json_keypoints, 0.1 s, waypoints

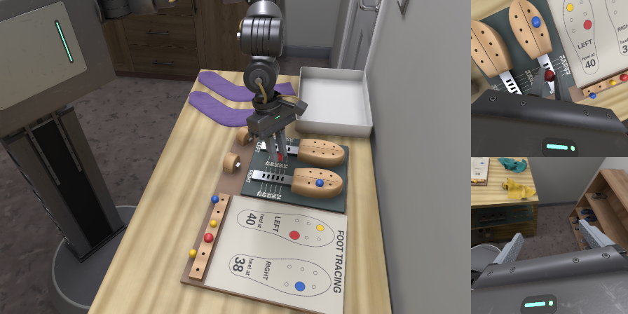R 214 -589 1177, 80 13 -58, 39 -85 34, 110. L 572 308 937, 31 -4 -95, -14 -99 0, 20. Base. Camera 929 -227 1558, -49 52 -70, 75 66 -3
{"right": {"points": [118.0, -605.3, 1246.4, 189.0, -533.7, 1154.4, 239.7, -644.8, 1199.0]}, "left": {"points": [534.6, 313.6, 1051.0, 569.0, 288.3, 937.1, 574.7, 328.1, 937.1]}, "base": [0.0, 0.0, 0.000]}

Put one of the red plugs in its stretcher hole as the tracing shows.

{"right": {"points": [117.6, -606.0, 1245.7, 188.6, -534.5, 1153.7, 239.3, -645.5, 1198.3]}, "left": {"points": [554.4, 390.6, 1049.1, 593.8, 381.4, 935.7, 593.4, 401.4, 935.7]}, "base": [0.3, 0.0, 0.000]}
